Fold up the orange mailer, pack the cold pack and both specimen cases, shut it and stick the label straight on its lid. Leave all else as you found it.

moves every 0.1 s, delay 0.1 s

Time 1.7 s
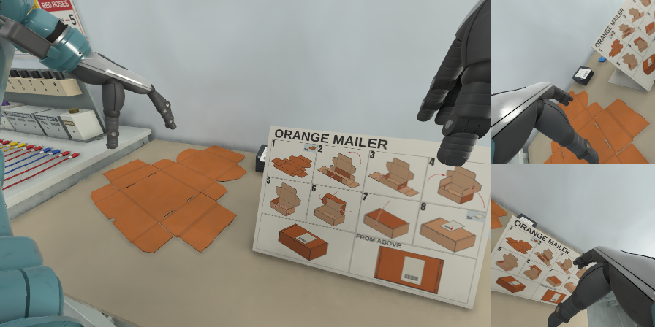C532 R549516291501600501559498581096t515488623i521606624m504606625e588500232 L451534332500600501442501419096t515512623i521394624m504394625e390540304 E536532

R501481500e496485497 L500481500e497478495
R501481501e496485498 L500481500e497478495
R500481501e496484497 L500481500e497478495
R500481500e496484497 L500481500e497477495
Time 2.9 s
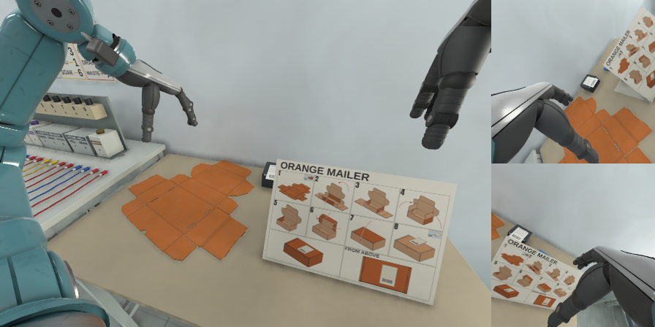C532 R558520303501600500559499581096t515488623i521606624m504606625e591509242 L460538344500600501442501419096t515512623i521394624m504394625e394537308 E536532

R501498501e499500502 L500497501e499495498
R501500501
hold
L500499500
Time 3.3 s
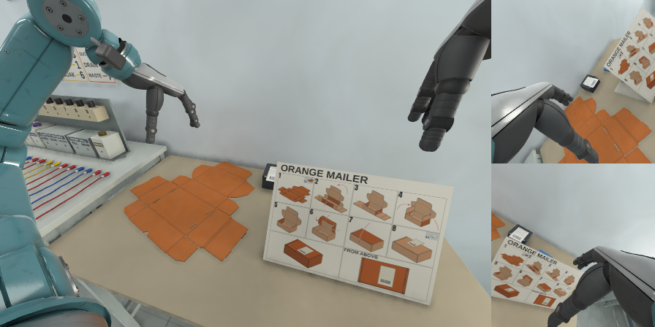C532 R559521304500600500559500581096t515488623i521606624m504606625e591511242 L460538345500600500442500419096t515512623i521394624m504394625e393537308 E536532

hold
L500500500
B499506503
B497515509
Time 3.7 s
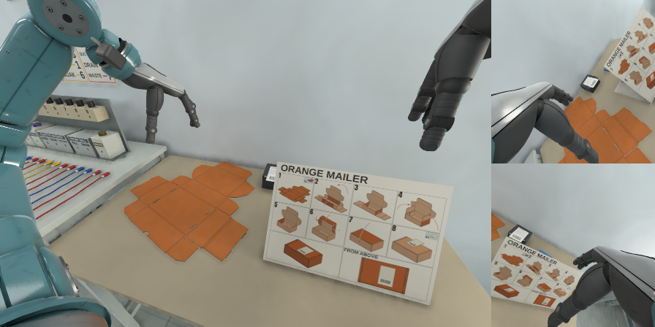C532 R558520304500600500559500581096t515488623i521606624m504606625e590510243 L460538345500600500442500419096t515512623i521394624m504394625e393537309 E536532

B494526515
B491536521
B489544526
B487551530
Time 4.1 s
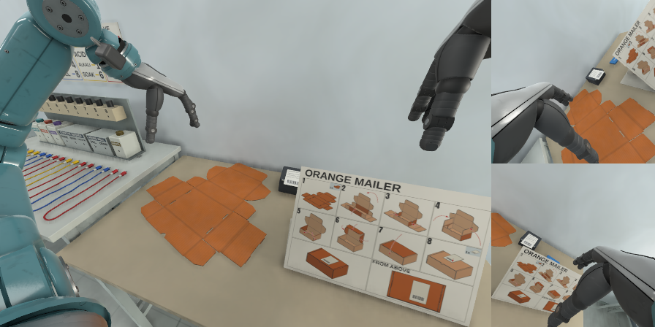C532 R558520304500600500559500581096t515488623i521606624m504606625e590510243 L460538345500600500442500419096t515512623i521394624m504394625e393537308 E536532

B486557533
B485560535
B484562537
B484562537
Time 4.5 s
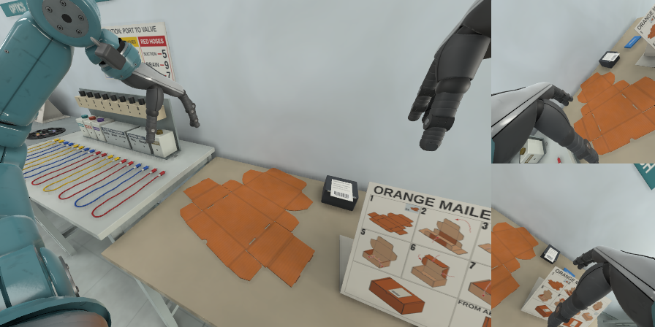C532 R558520304500600500559500581096t515488623i521606624m504606625e591510242 L460538345500600500442500419096t515512623i521394624m504394625e393537308 E536532

B485560535
B486557533
B487552531
B489545527
